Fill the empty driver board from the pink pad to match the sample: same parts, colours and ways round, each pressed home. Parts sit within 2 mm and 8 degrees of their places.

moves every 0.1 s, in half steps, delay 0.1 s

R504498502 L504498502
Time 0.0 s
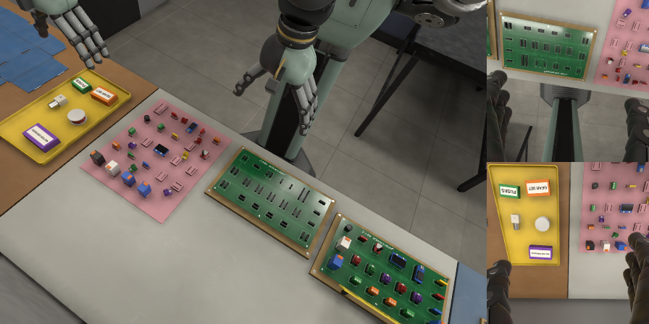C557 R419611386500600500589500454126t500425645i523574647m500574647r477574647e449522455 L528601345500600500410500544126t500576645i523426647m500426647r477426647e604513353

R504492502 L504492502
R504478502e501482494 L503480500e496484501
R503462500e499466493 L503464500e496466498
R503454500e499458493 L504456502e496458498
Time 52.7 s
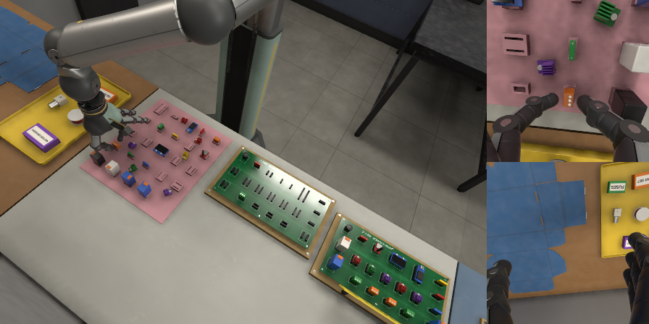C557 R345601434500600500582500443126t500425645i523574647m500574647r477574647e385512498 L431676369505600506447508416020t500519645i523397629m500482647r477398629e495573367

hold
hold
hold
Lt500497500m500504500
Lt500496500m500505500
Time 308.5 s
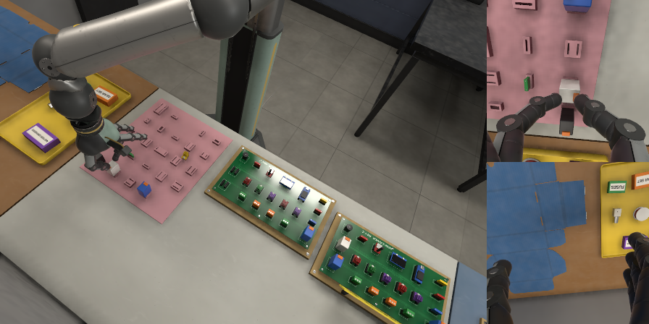C557 R345601434500600500582500443126t500425645i523574647m500574647r477574647e384511498 L435667347502600503447504415013t500516645i523397629m500486647r477398629e500566363

Lt500501500m500499500
Lt500505500m500495500
Lt500508500m500492500
Lt500510500m500490500
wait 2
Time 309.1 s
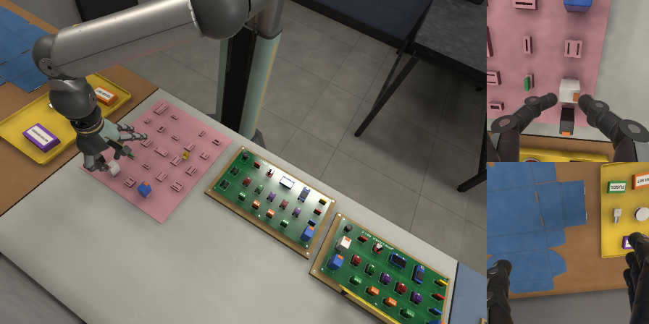C557 R345601434500600500582500443126t500425645i523574647m500574647r477574647e384511498 L435667347502600503447504415025t500522645i523397629m500479647r477398629e500566363

hold
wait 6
L503496500
L503498500
L500510503
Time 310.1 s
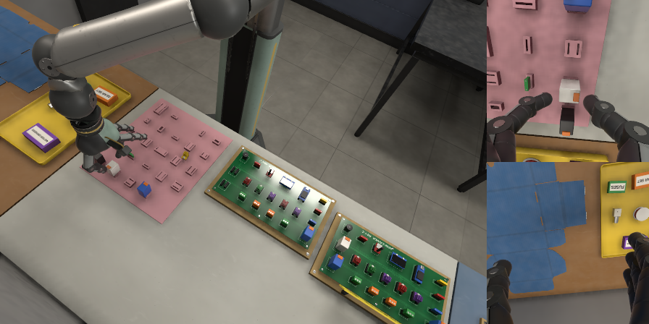C557 R345601434500600500582500443126t500425645i523574647m500574647r477574647e384511498 L435666347502600503447504415035t500527645i523397629m500475647r477398629e500566363

L499524504501498501500
L500528503
L501526501
L501522501
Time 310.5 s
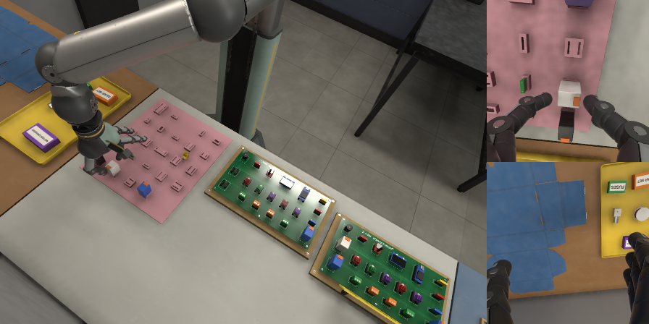C557 R345601434500600500582500443126t500425645i523574647m500574647r477574647e384511498 L434671348502600504448505415035t500527645i523397629m500475647r477398629e499569364

L501514501
L504506501
hold
hold
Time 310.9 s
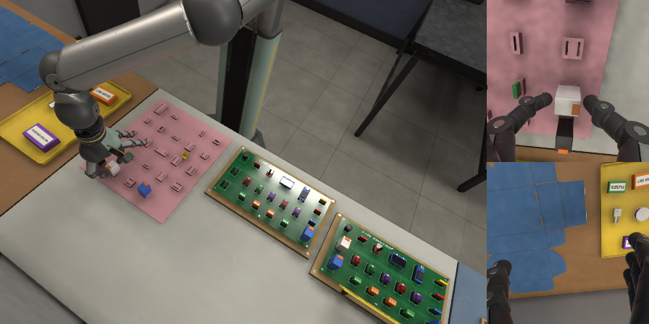C557 R345601434500600500582500443126t500425645i523574647m500574647r477574647e384511498 L434674348502600504448504415035t500527645i523397629m500475647r477398629e498571365

hold
Lt500495500m500504500
Lt500494500m500505500
Lt500494500m500505500
Lt500494500m500505500
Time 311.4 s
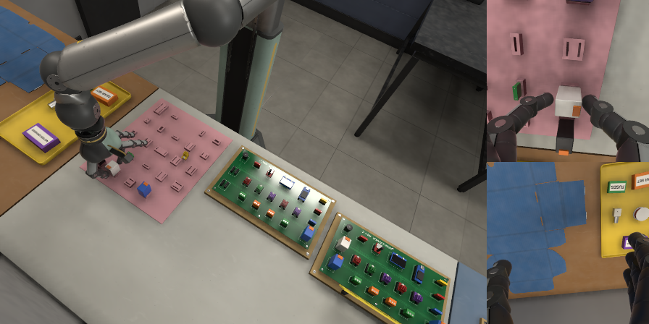C557 R345601434500600500582500443126t500425645i523574647m500574647r477574647e384511498 L434675348502600504448504415029t500524645i523397629m500477647r477398629e498571365

Lt500496500m500505500
Lt500498499m500502499
Lt500490496i500503502m500514495r500502502
Lt500482492i500506505m500525488r500505504
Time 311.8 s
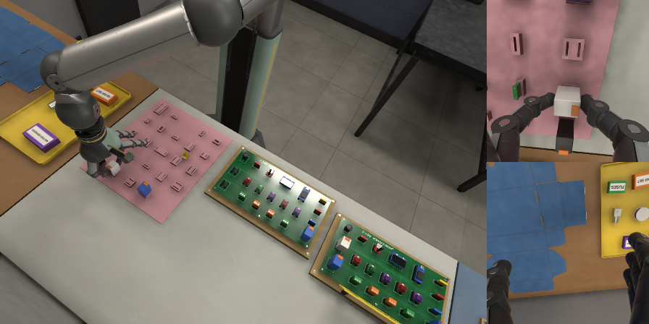C557 R345601434500600500582500443126t500425645i523574647m500574647r477574647e384511498 L434674348502600504448504415024t500521646i523397629m500480647r477398629e498571365

Lt500477489i500506505m500533483r500506505
Lt500478490i500506505m500532484r500506505
L503494503i500506505r500506505
L503490503i500507505r500507505
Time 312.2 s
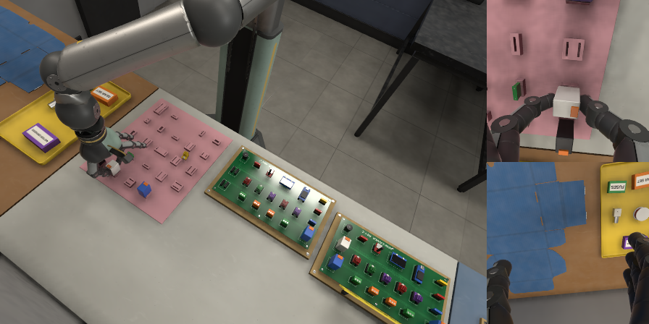C557 R345601434500600500582500443126t500425645i523574647m500574647r477574647e384511498 L434675348502600504448504415021t500519644i523403634m500481646r477403634e498571365

L504482501i500507504r500507504
L507472501i500507504r500507504
L516464501500488500500i500507504r500507504
L531462501500466500500i500507504r500507504
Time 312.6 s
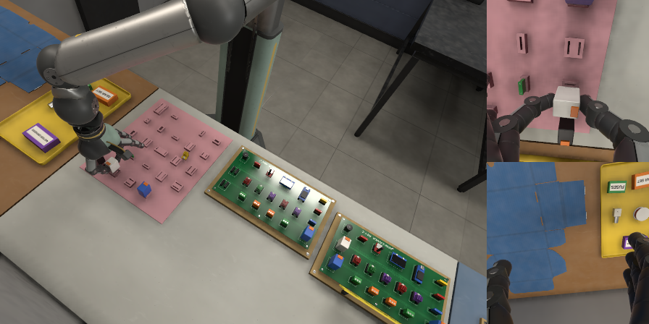C557 R345601434500600500582500443126t500425645i523574647m500574647r477574647e384511498 L435670348502600504449504414021t500519644i523412640m500481646r477412640e499569364

L552466502500438500500i500507504r500507504
L571472503501414501500i500506503r500507503e583490448
L591482504501402501500e601486449
L602490507500398500500e606500456
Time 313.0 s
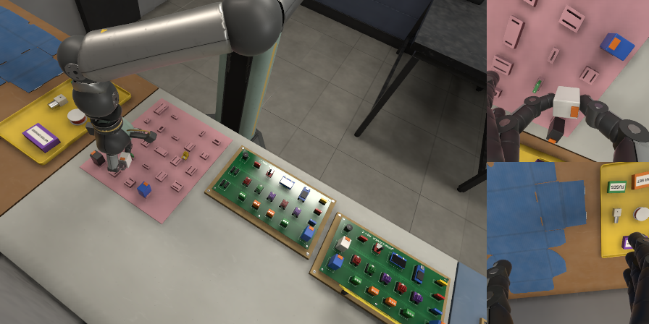C557 R345601434500600500582500443126t500425645i523574647m500574647r477574647e384511498 L446664348499600504497504400021t500519644i523420644m500481646r477420644e513566355

L608494507500396500500e613498465
L611498506501396501500e612504472
L608498507503398500500e613510484
L611498506503396500500e616514492
